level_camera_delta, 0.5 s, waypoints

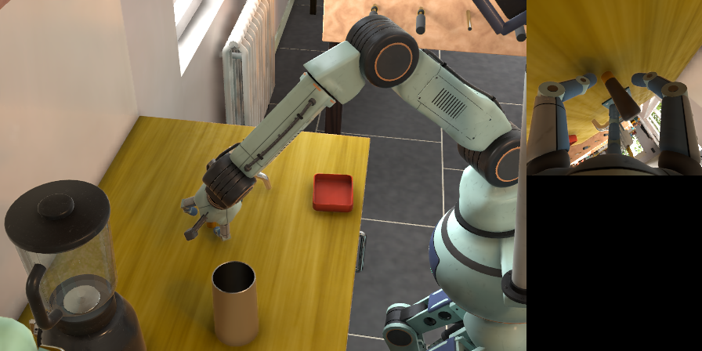R -126 966 1072, -21 81 54, -38 -58 72, 59, tips 0 -37 146, 32 18 146, -33 19 146. Base. Camera 1906, -1 63 78, 100 1 0

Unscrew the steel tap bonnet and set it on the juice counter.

R506397494480533514501t500501499i501500500m500500500 B500500500
